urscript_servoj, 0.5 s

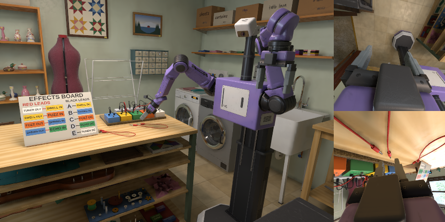R joints 126 3 -48 118 145 -44 76, 433 -579 932, 54 -36 -76, 56 83 0, 30. L joints 170 -20 -47 93 59 -115 -7, 381 394 1304, 0 0 -100, 0 -100 0, 94. Torso joints 775. Base. Camera 1085 863 1413, -50 -83 -26, -86 50 3
servoj([2.1978, 0.0485, -0.8293, 2.0608, 2.5322, -0.7680, 1.3205]) # right
rq_move(173) # right
servoj([2.9625, -0.3473, -0.8141, 1.6285, 1.0346, -2.0088, -0.1142]) # left
rq_move(0) # left
set_torso([0.775])
set_base([0.000, 0.000, 0.0000])

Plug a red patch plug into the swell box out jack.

servoj([2.0838, 0.1288, -0.7810, 1.8788, 2.5361, -0.7042, 1.3320]) # right
rq_move(195) # right
servoj([2.9617, -0.3467, -0.8139, 1.6279, 1.0347, -2.0083, -0.1141]) # left
set_base([0.000, 0.000, 0.0001])
